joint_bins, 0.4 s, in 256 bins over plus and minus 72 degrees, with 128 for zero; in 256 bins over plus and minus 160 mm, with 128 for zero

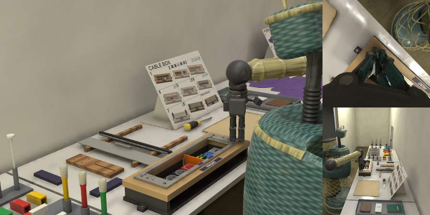R joints 120 57 83 137 114 91 37, 469 -178 93, -1 0 -100, -66 75 0, 7. Torso joints 366. Base. Camera -621 964 698, 77 -57 -30, -60 -80 -2

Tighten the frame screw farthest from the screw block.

128 128 128 128 128 128 130 0 128 128 128 128
